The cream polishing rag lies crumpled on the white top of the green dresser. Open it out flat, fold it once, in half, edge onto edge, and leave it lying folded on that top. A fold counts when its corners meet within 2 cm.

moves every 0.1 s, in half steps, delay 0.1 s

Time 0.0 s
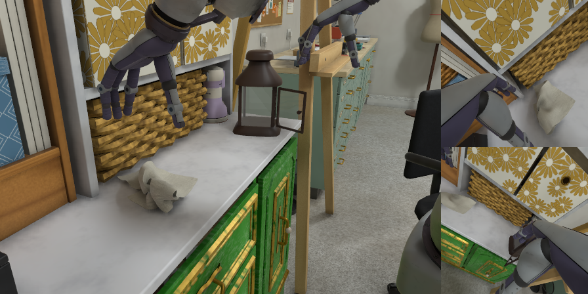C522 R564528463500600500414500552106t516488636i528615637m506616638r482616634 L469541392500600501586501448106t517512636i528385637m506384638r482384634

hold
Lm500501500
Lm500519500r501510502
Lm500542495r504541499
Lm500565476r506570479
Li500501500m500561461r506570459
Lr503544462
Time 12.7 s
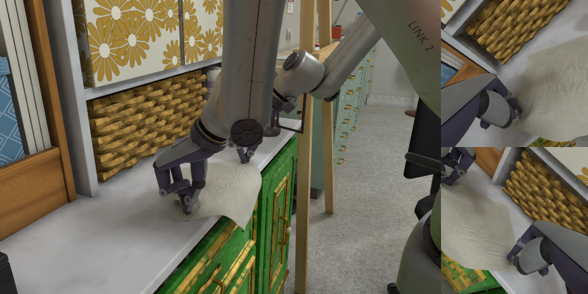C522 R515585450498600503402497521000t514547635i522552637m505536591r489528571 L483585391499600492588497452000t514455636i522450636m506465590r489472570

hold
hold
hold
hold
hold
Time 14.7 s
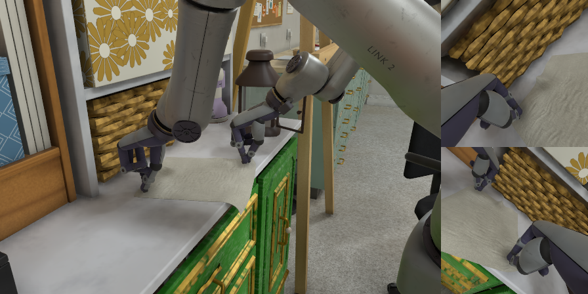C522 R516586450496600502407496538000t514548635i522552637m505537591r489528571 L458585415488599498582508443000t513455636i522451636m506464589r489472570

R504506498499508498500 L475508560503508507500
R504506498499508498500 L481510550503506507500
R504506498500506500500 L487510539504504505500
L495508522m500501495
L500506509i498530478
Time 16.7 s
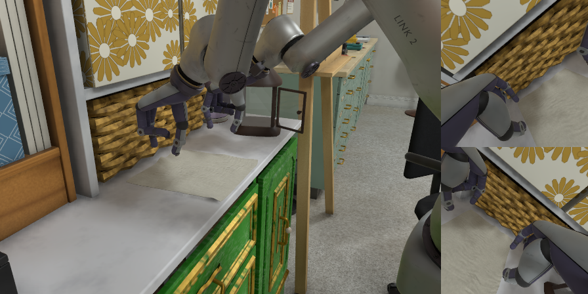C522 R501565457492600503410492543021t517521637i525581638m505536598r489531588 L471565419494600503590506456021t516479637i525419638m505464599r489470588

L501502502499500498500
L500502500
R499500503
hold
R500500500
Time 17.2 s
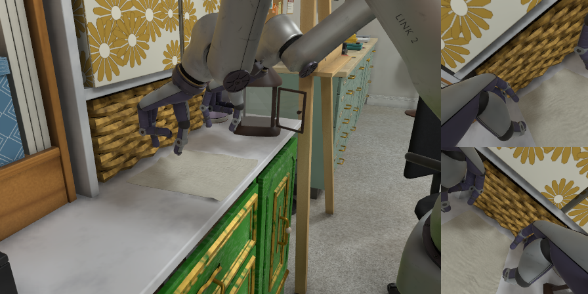C522 R500565457492600504410491543021t517521637i525581638m506536598r489531588 L471565419495600503590506457021t516479637i525419638m505464599r489470588

R500502500 L500502500
R496518502498498496500 L502518499499498498500
R493538503497498493500 L505536498
R485552505497498493500 L512550497498498496500
R479556507497498493500 L518556496498498495500
R477554508497498493500 L518554496496498495500
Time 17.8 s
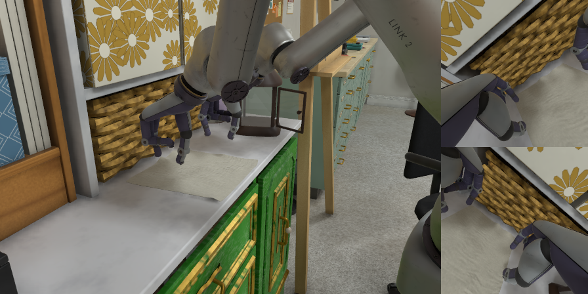C522 R499572457496600502409496542021t517521637i525581638m505536598r489531588 L472572418497600502591504458021t516479637i525419638m506464599r489470588

R481546506 L515546495
R489536505 L510536498499500498500
R495530502500500500500 L505530498
R498524501 L502524499
R500518500 L500518500
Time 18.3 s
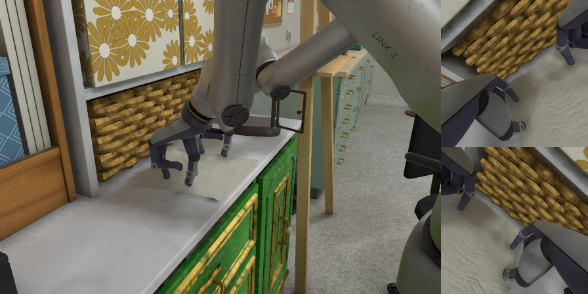C522 R495584459499600500409499541021t517521637i525581638m506536598r489531588 L476584418499600500591501459021t516479637i525419638m505464599r489470588

L500508500
hold
hold
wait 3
R499508503
Lt501499501
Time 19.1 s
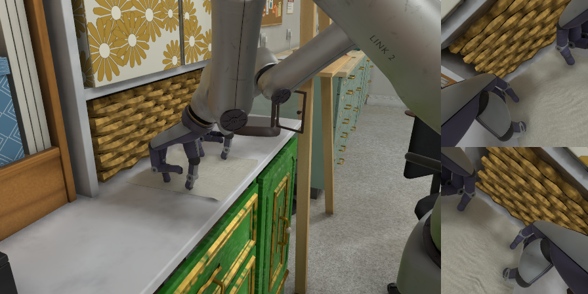C522 R495585459499600500409499541020t517522637i525581638m506536598r489531588 L476585418500600500591500459021t516479637i525419638m505464599r489470588

hold
hold
Rt500505500i500495500 Lt500494500i499505500
hold
Ri500495500
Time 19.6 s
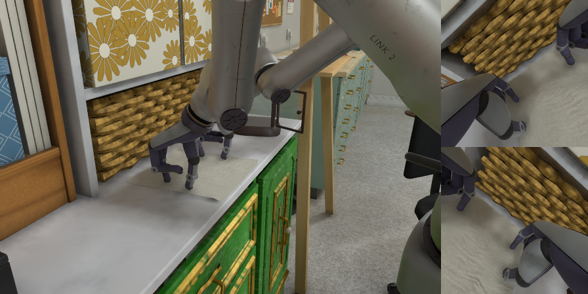C522 R495585459499600500409500541019t517522637i525579638m506536598r489531588 L476585417500600500591500459020t516478637i525421638m506464599r489470588

Rt500505500i500494500 Lt500494500i499505500
Lt500499500i499505500
Rt500505500i500494500 Li500505500
Rt500505500i500494500 Li500506500
Rt500505500i500494500 Li500506500
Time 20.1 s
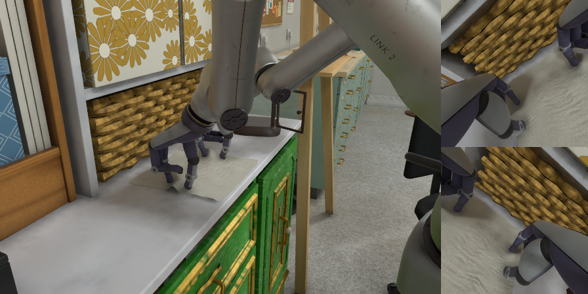C522 R495585459499600500409500541012t517525637i524571638m506536598r489531588 L476585418500600500591500459015t516477637i524428638m506464599r489470588

Rt500506500i500494500 Li500506500
Rt500506500i499494500 Li500506500
Rt500507500i499494500 Li500506500
Rt500504500i499494500 Li500506500
Rt500501499i499494499 Li500506500
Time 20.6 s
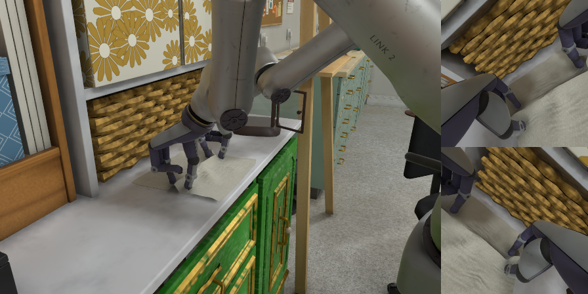C522 R495585459499600500409500541003t516530638i523562639m506536598r489531588 L476585418499600500591501459011t516477637i524436639m505464599r489470588

Ri499493499 Li499506500
Ri499494499 Li499507499
Li499507499
Ri499496499 Li500506498
Rt501505499i500498499m500500499r500500499 Lt501493499i500503499m500500499r500500499
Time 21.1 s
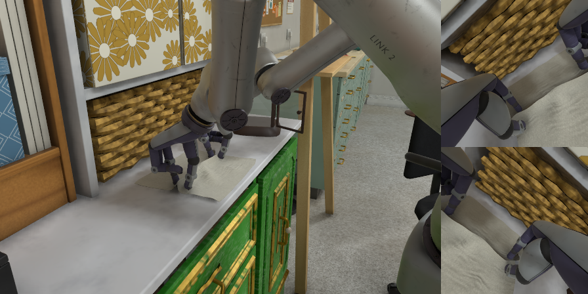C522 R495585459499600500409499541000t516530637i523554638m505536598r489531588 L476585417500600500591500459006t516477637i523446638m505464599r489470588

Rt501509499i500495498m500498496r500499495 Lt501489498i500505498m500502495r500501496
Ri500495498m500498495 Lr500502495
Rm500498495r500499495 Lm500502495r500501495
Rm500498495r500499495 Lm500502495r500501495
Rt501505499m500498495r500499495 Lt501497500i500501500m500502495r500501495
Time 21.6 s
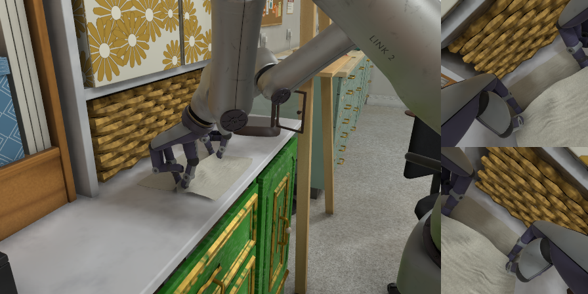C522 R495585459499600500409499541000t516535636i522551636m506534594r489530583 L476585417500600500591500459000t516468635i522451636m506466594r489471583

Ri500497499m500498495r500499495 Li500502499m500502495r500501495
R498504501m500498495r500499495 L500502500t501496500m500502495r500501495
R498496501m500499495r500499495 L500496500i500503499m500501495r500501495
R500486500t501507499i500495498m500499495r500500495 L500486500m500501496r500500496
R500474500 L500474500t500497500m500500497r500500497
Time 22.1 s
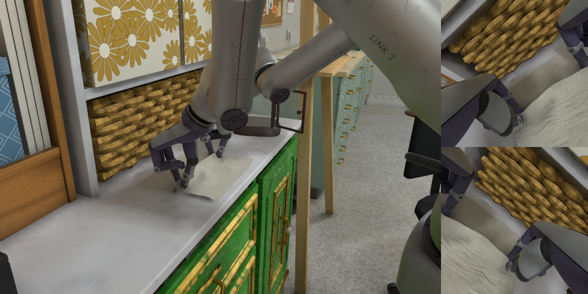C522 R495585459500600500409500541000t517535636i522551637m506532587r489528575 L476585417500600500591500459000t517467636i522451636m506468586r489472575

R500470500m500500497 L500470500t500494499i499504498m500500497r500499497
R500472500t500507499i499494498m500501497r500500499 L500472500
R500478500 L501478502m500499498
L501490502
hold
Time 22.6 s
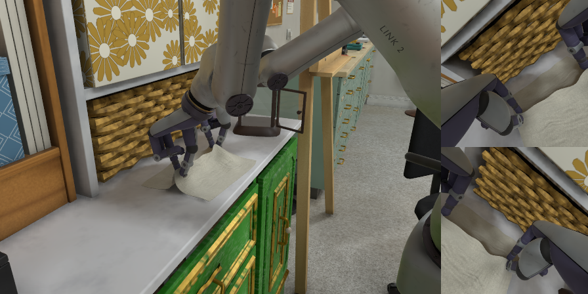C522 R495578459499600500409499541000t516537637i522551637m506532582r489528572 L476578418500600500591500459000t517466636i522450636m505468582r489471572

Rt501507498
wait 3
Rt501506498i500495498m500500501
R502500499t500499499i500506501m500501506r500500506
R504498498t500491500i502521502m500503510r500502510
R505498498t500487500i502527502m500503510r500502510
R505500498i502524501m500503510r500502510
R505500498i501511499m500502508r500501507
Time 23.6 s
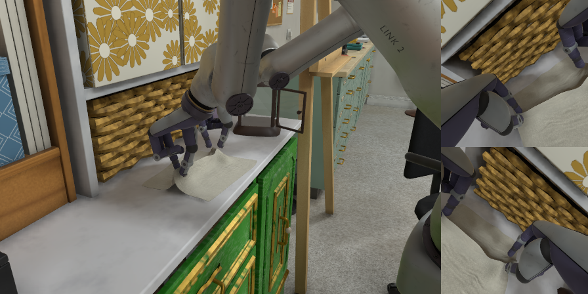C522 R496578458499600500409499541005t516530636i524567639m506535591r489530581 L476578418499600500591501459000t517466636i522450636m505468582r489471572

R505500498
R504498498i500500499
R504498500m500500501
R505500498
R505500498
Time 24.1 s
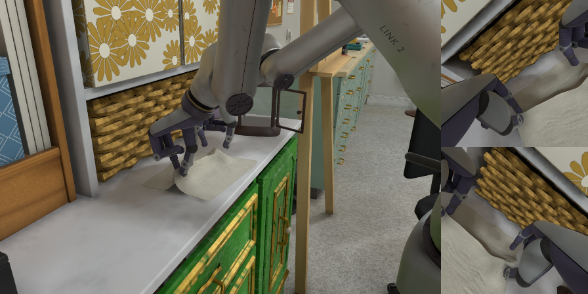C522 R497578458499600500409499541018t516523636i525579638m505537598r489531588 L476578418499600500591501459000t517466636i522450636m506468582r489471572

hold
hold
hold
R499504494500496500500i500499500
R500506489499492498500t501504500i500495499m500499498r500500499
R499512487499490498500t500502500i500498500m500499500r500500501
